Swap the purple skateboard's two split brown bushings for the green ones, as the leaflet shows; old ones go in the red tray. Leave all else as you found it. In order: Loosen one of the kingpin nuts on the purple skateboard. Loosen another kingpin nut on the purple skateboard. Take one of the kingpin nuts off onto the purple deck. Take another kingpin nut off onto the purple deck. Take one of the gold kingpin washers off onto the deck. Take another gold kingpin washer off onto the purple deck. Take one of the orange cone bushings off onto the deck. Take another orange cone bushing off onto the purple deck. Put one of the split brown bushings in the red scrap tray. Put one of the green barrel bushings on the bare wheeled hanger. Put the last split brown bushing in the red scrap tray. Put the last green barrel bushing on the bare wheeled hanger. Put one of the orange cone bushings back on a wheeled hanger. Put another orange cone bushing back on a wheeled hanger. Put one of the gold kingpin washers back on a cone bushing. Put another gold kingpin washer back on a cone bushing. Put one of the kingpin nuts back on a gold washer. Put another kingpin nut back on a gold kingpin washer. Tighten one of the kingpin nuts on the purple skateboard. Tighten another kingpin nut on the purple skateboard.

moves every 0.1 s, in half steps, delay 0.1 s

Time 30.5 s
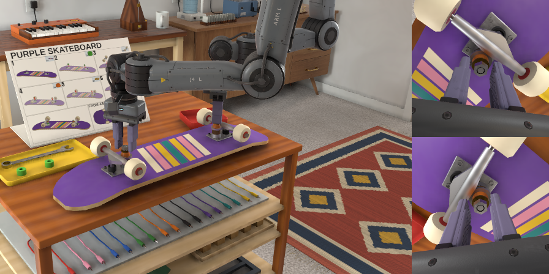C524 R515646605500600499471499404029e591584642 L453646550499600500416500554029e533583523

R500500500500604500500 L500500500501608498500
R499500502501604498500 L500500500500608500500
R500500500501606498500 L498500499500608500500e482498496
R498500499500606500500e481500498 L500500500498608499500e497500501
R503500499500604500500e495500502 L502500501500608500500e503500504
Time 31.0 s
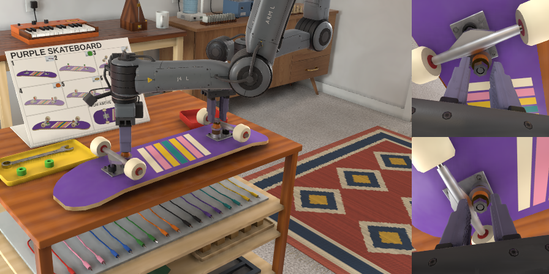C524 R514646604500600500403500474029e586584640 L453646550500600500504500600029e528583523

R502500501500604500500e498500504 L502500501501610498500e499500502
R499500502500606500500e499498502 L500500500500602500471e492498498
R497500501500606500500e501500503 L497500501500564500500
R500500500500606500500e501500503
R500500500500606500500e502500501
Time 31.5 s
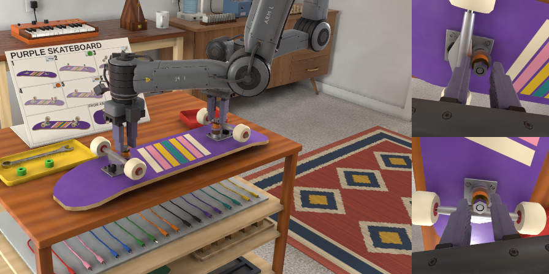C524 R514646605500600500427500568029e586584641 L453646550500600500575500566029e526582523

R500500500500606500500e498500499 L502500501500500500500
R500500500500606500500e495500497
R501500498500600500471e495500497
R502500501500562500500
R502500501500522500500
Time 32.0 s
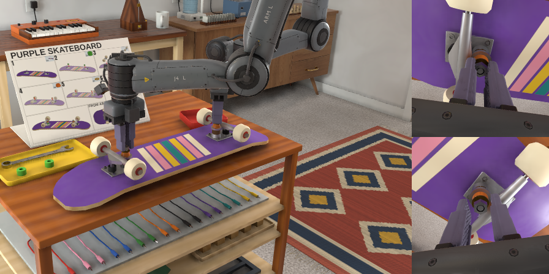C524 R514646604500600500513500599029e585584641 L453646550500600500575500566016e526582523

hold
hold
hold
hold
hold
R500500500500454500500 L502500501500456500500
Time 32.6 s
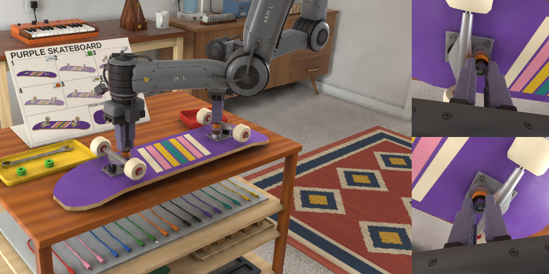C524 R514646604500600500517500599016e585584641 L453646550500600500575500566016e526582523

R500500500500408500500 L502500501500410500500
R500500500500394500500 L502500501500396500500
R500500500500394500500 L502500501500396500500
R500500500500394500500 L502500501500394500500
R500500500500394500500 L502500501500394500500
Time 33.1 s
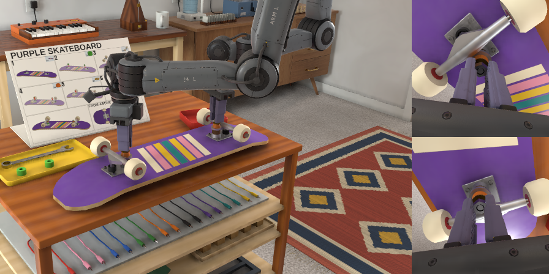C524 R514645604500600500437500578016e589584642 L453646550500600500503500600016e532583524

R500500500500394500500 L502500501500394500500
R500500500500394500500 L502498501500394500500
R500500500500394500500 L502498501500394500500
R500500500500394500500 L502498501500394500500
R500500500500394500500 L502498501500396500500
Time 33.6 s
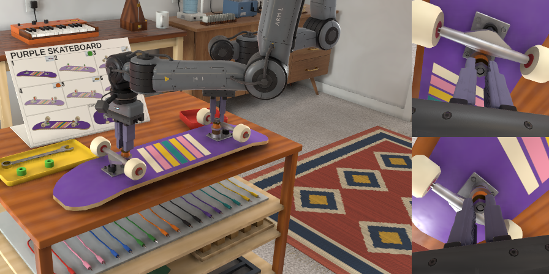C524 R514645604500600500403500477016e595583644 L453646550500600500412500547016e538584523

R500500500500394500500 L501498503502394501500
R500500500500394500500 L501498503500394500500
R500500500500394500500 L501498503500394500500
R500498500500396500500 L501498503502396501500
R500498500500396500500 L501498503502396501500
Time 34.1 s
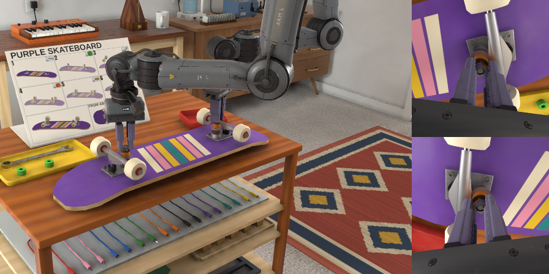C524 R514645605500600500469500405016e596583643 L453645550500600500413500452016e539584523

R500498500500394500500 L501498503500394500500
R500498500500394500500 L499498502500394500500
R500498500500394500500 L499498502500394500500
R500498500500394500500 L499498502500394500500
R500498500500394500500 L499498502502394501500e481498511
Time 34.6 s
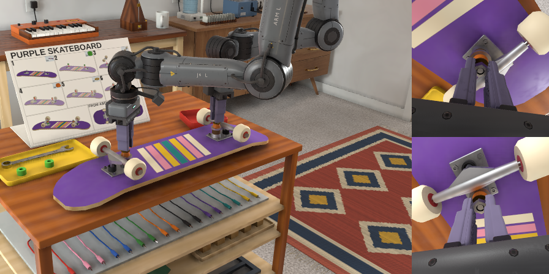C524 R514645605500600500565500424016e595583641 L453645550500600499494499400016e537584524

R500498500500394500500 L500498500502394501500
R500498500500394500500e479502483 L500498500500396500500
R500498500500396500500 L500498500500396500500
R500498500500396500500 L500498500500394500500
R500498500500394500500 L500498500500394500500
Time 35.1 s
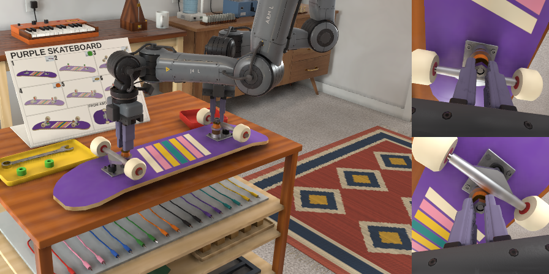C524 R514645605500600500599500516016e590584637 L453645550500600500581500442016e532583527

R500498500500394500500e486500487 L500498500500398500500e484496510
R500498500500394500500e496500494 L500498500500398500500e495498502
R500498500500394500500e501500498 L500496500500396500500e500500496
R500498500500396500500e502500496 L500496500500396500500e498500495
R501496498500412500500e504500497 L502496501500396500500e497500496
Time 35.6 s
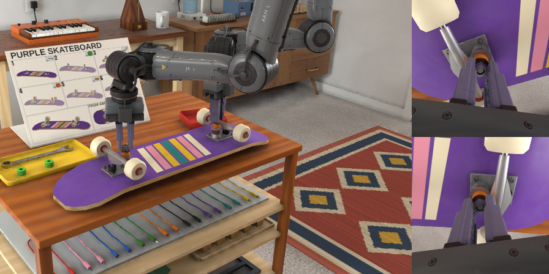C524 R514645605500600500539500592016e588584635 L453645550500600500593500537016e530582529

R500496500500432500500 L502496501500396500500e499500493
R500494500500452500500e503500493 L502496501500396500500e498500495
R502494501500468500500 L502496501500400500500e496500494
R502492501500484500500 L500496500500414500500e498502490
R499490502e511500492 L502496501500432500500
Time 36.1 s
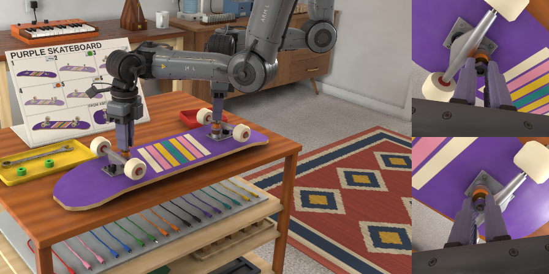C524 R514643605500600500498500600016e589584633 L453645550500600500525500597016e530583528

R501490498e512500493 L500494500500452500500e497500492
R502492501e506500492 L500494500501468498500
R500494500 L501492498501484498500
L500490500
L500490500
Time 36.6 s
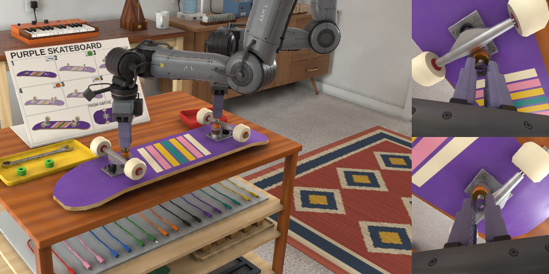C524 R514641605500600500498500600016e591583631 L453643550500600500498500600016e528582526

L500490500
hold
hold
hold
R490494502500520500500 L512492499500520500500
